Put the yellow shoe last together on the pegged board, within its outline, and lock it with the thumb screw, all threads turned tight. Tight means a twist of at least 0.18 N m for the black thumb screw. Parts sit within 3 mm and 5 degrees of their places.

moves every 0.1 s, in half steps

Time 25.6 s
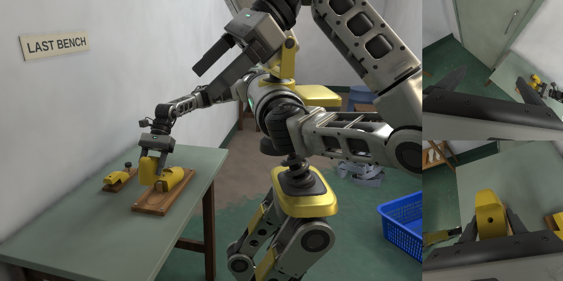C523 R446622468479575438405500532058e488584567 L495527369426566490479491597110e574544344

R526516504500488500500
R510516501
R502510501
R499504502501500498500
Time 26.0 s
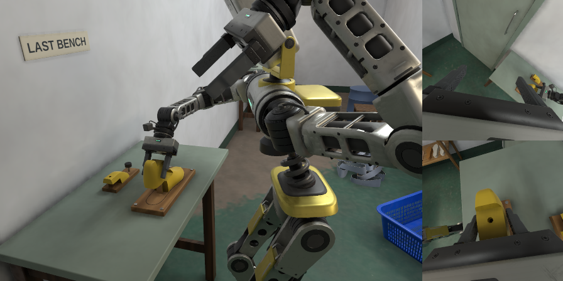C523 R448625468481575437404500529058e490585568 L495527369426566490479491597110e574544344

hold
R500500500
hold
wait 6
R502504499
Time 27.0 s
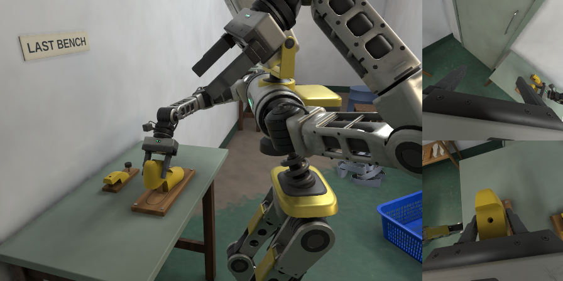C523 R448625469481576437404500529058e490585568 L495527369426566490479491597110e574544344

R501512496
R501516498
R500516500
R500516500498500501500
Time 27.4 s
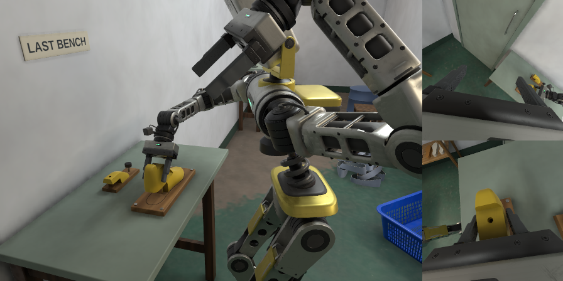C523 R448629468481576437404500529058e490587568 L495527369426566490479491597110e574544344

R500518500
R501522502500500500500
R501536504
R499544502
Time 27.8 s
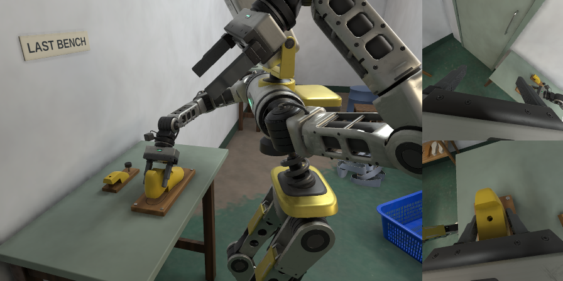C523 R448633468481575437404500529058e491589567 L495527369426566490479491597110e574544344

R500532500e501506498
R500522500
R500514500
R502508501
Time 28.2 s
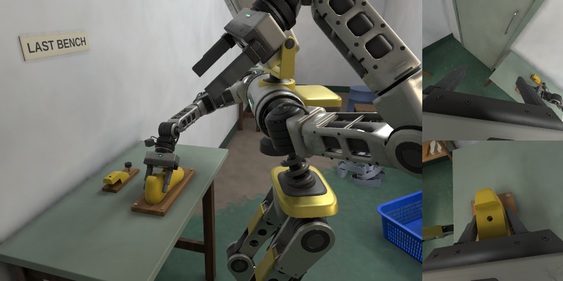C523 R448638468481575437404500529058e491590567 L495527369426566490479491597110e574544344

R502506501
hold
hold
hold
R500504500502500501540
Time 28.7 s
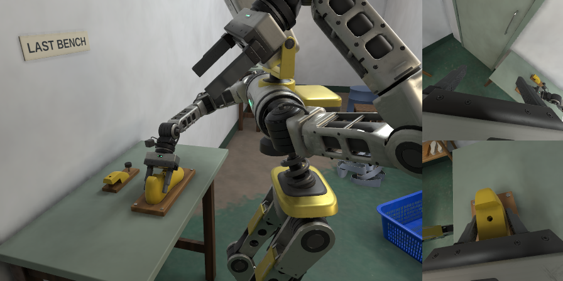C523 R448639468481575436404500529058e491590567 L495527369426566490479491597110e574544344

R500504500502500501540
R500502500500500500536
hold
hold
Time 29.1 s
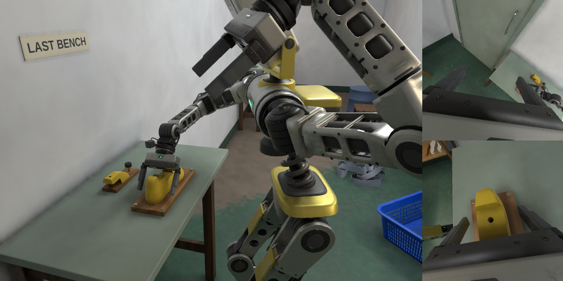C523 R449639468481575437404500529110e492591567 L495527369426566490479491597110e574544344

hold
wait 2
R500488506
R502474513
R508452523
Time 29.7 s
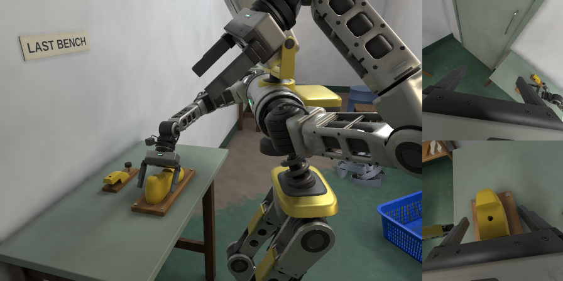C523 R449637470481575437404500529110e492589568 L495527369426566490479491597110e574544344

R509434534
R501426546
R486430554502500499500
R457456560
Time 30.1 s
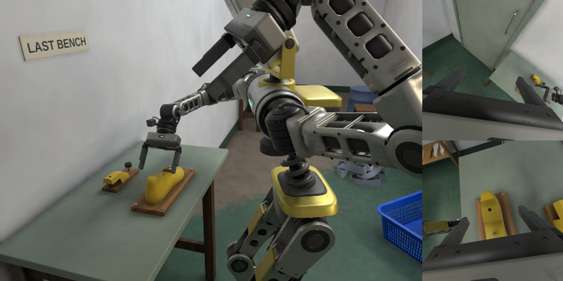C523 R449622479481576437404500529110e496581575 L495527369426566490479491597110e574544344

R430484565504500499500
R417502569505500497500
R413506568505498497500
R413506568506498500500
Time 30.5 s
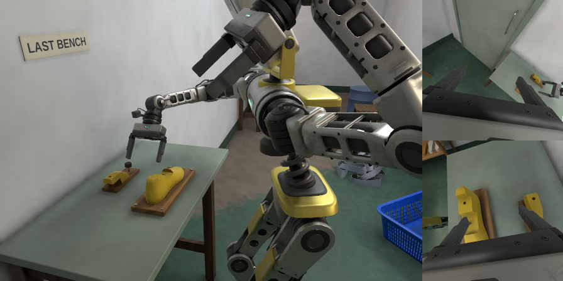C523 R435621492482578439404501529110e495579575 L495527369426566490479491597110e574544344

R413506566506500500500
R414508564506502500500
R420512559
R435524541504500501500
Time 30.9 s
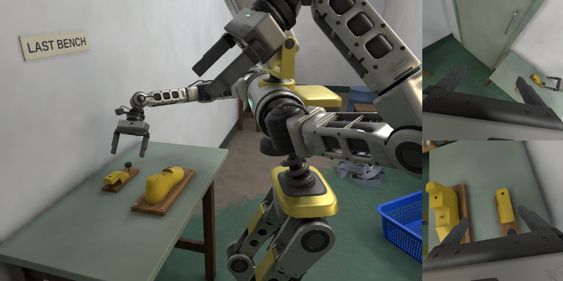C523 R417622506483580442404500528110e489579570 L495527369426566490479491597110e574544344

R454536520
R474534503
R490524497502502501500
R497512497
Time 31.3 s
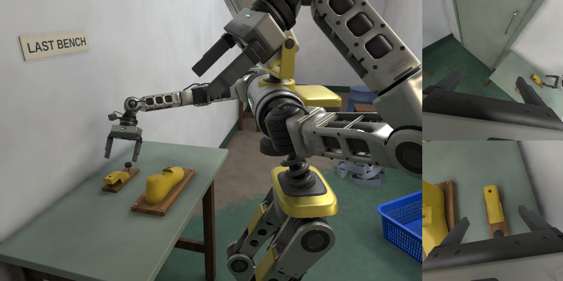C523 R409629509483581443404500528110e486581565 L495527369426566490479491597110e574544344

hold
R500502500
hold
hold
hold
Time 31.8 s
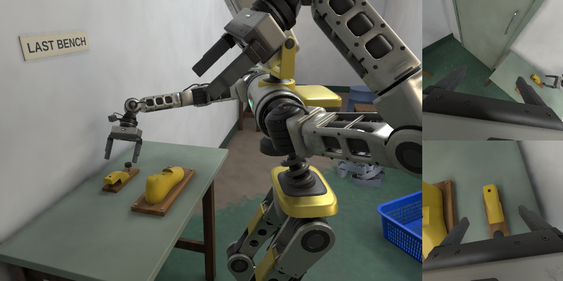C523 R409629509483581444404500529110e486582565 L495527369426566490479491597110e574544344

R498512493
R497526489
R496544480
R493554475
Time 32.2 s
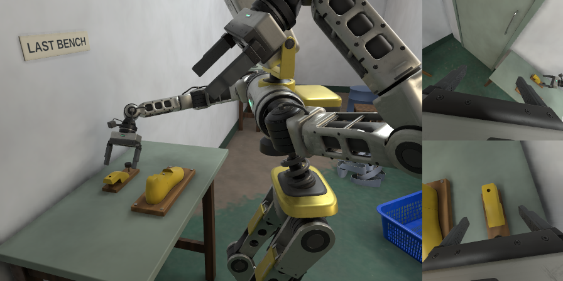C523 R408634507483581444404500529110e485584563 L495527369426566490479491597110e574544344

R495552475
R495542482
R495528488
R496520493
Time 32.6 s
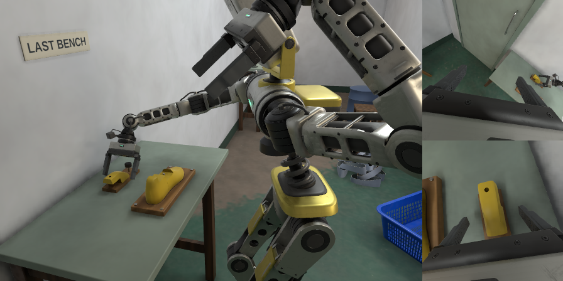C523 R406644502483581443404500529110e483588558 L495527369426566490479491597110e574544344

R499512496
hold
hold
R500498500500500500460
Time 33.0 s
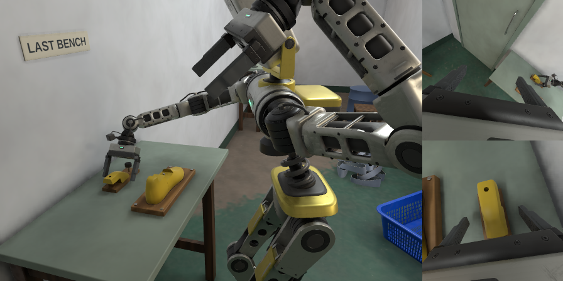C523 R407645502483581444404500529106e483589557 L495527369426566490479491597110e574544344

R500498500500500500460
R500498500500500500460
R500500500500500500460
R500500500500500500490
R500500500500500500490
R500500500500500500490
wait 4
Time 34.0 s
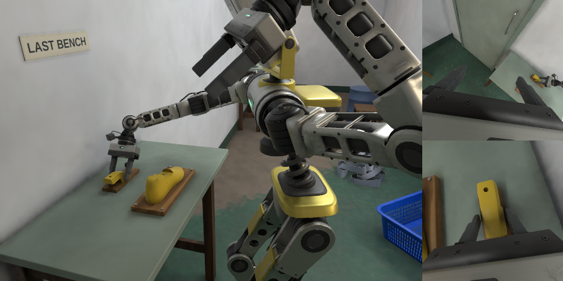C523 R407645502483581444404500529055e483589557 L495527369426566490479491597110e574544344

R500488500
R500474500
R502448501
R509426498
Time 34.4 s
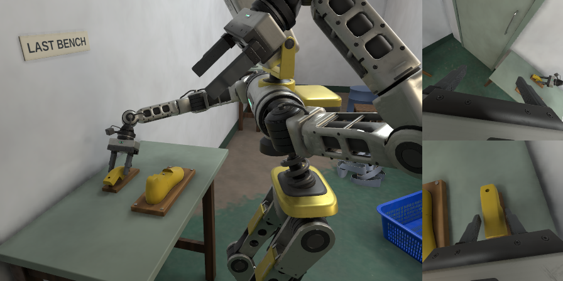C523 R407637502483581444404500529053e483586559 L495527369426566490479491597110e574544344

R527412493
R548414492
R569434487500500500490e530468553
R580456484e535476550
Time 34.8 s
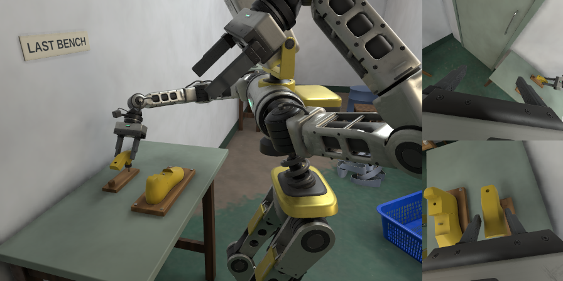C523 R418622500482581444404499529053e488579568 L495527369426566490479491597110e574544344

R577480486e535488542
R564492488
R544500492
R525500495
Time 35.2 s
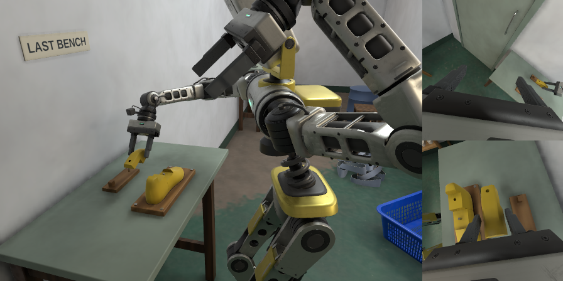C523 R430620497482581444404499529053e494577575 L495527369426566490479491597110e574544344

R511500497
hold
hold
R500500500
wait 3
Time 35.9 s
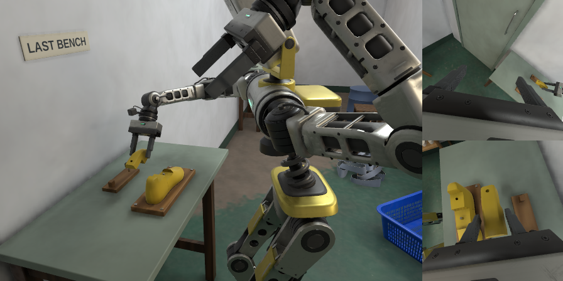C523 R431620497483581444404500529053e495577576 L495527369426566490479491597110e574544344

R510498495496498501500
R523498486489498503500
R543496473482500505500
R559492463475500507500
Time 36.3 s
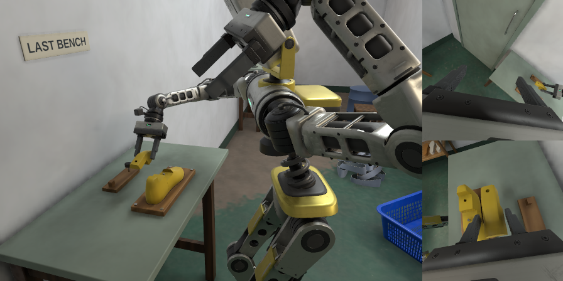C523 R437619493481575436404500528053e498579578 L495527369426566490479491597110e574544344

R568492460470500510500
R568492460470500510500
R558496465473498507500
R546502472480498504500
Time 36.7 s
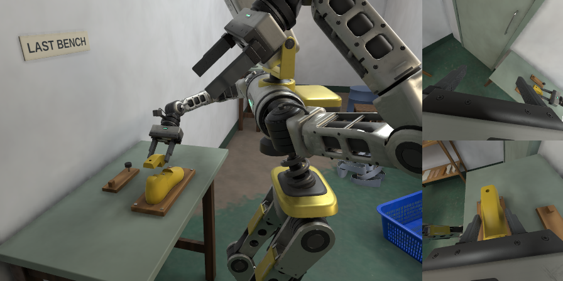C523 R450618485477559423404499528053e508582583 L495527369426566490479491597110e574544344

R527518485489500503500
R512530495496500501500
R504530499
R500524500
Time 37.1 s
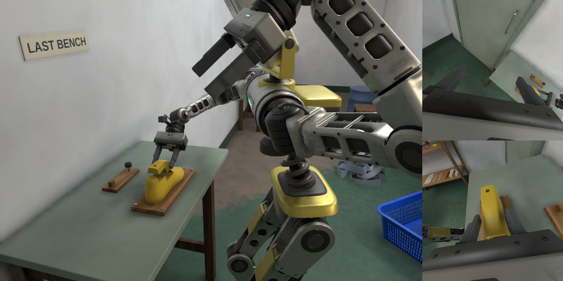C523 R453624483477556421404499528053e510584584 L495527369426566490479491597110e574544344

R500520500
R499518498
R499516498
R500518500
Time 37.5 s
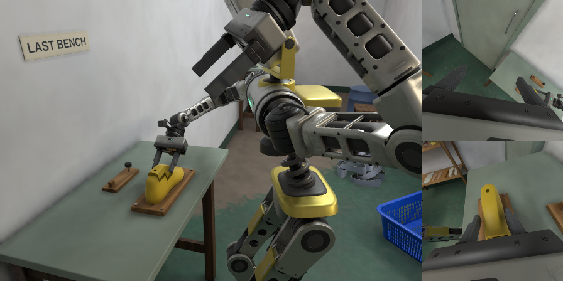C523 R453627483476556421404499528053e510586583 L495527369426566490479491597110e574544344

R500518500
R500516500
R500516500500500500500
hold
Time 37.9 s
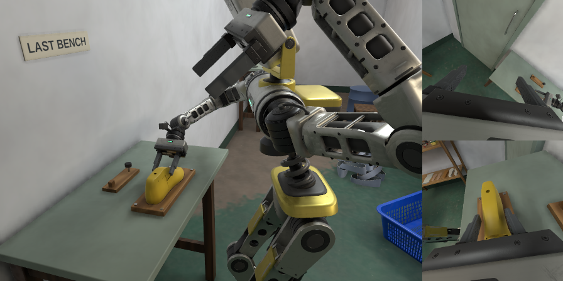C523 R453629483476555420404499528053e510587583 L495527369426566490479491597110e574544344

hold
hold
R500512500
R501516498
R499518496
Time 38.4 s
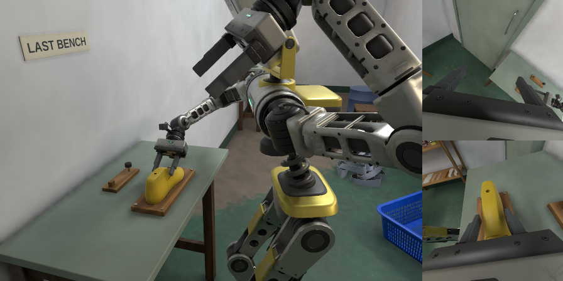C523 R453630483476555420404499528053e510587583 L495527369426566490479491597110e574544344

R499518496
R499516496
hold
hold
hold
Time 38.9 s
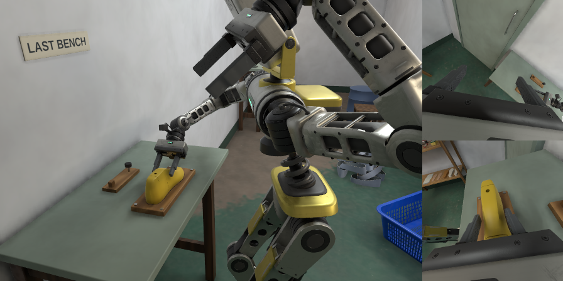C523 R453630483476555420404499528053e510588583 L495527369426566490479491597110e574544344

hold
R500518494
R500520494500500500500
hold
hold
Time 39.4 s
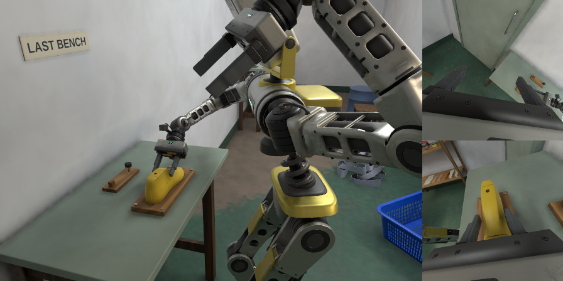C523 R453630483476554419404499528053e511588583 L495527369426566490479491597110e574544344

hold
R499516496
R501510496502500501500
R501504498
R501502498500498500540
R500500500500498500540
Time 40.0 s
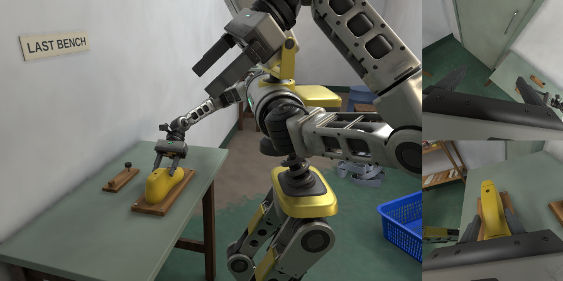C523 R453630483476554419404499528053e511588583 L495527369426566490479491597110e574544344

R500500500500500500540
R500500500500500500522
hold
hold
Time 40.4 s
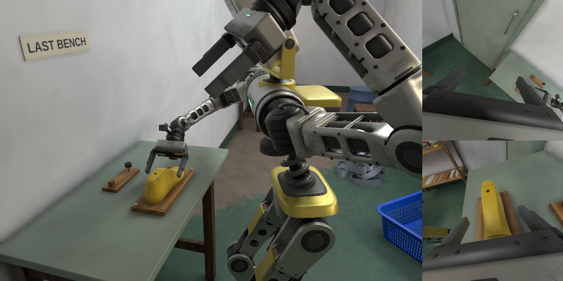C523 R453631483477554419404500527110e511588583 L495527369426566490479491597110e574544344

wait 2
R502490507500500500460
R506478516500500500460
R509460532502500501460
R510448543502500501483
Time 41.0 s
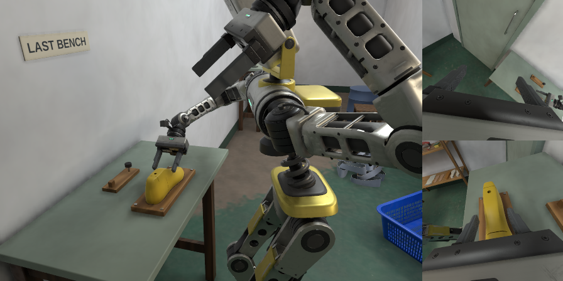C523 R454626487477554419404499528063e513585585 L495527369426566490479491597110e574544344

R498448549510494503500
R481460549518486503500
R467480540525482501500e473480494
R460496530529480502500
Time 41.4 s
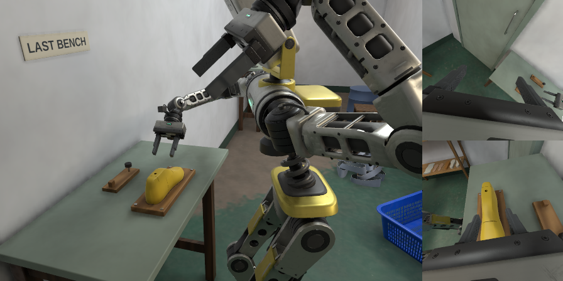C523 R451618497482563424402495519055e514579587 L495527369426566490479491597110e574544344

R457504527530480503500
R455506526530480503500
R455506526530478503500
R455506526530478505500
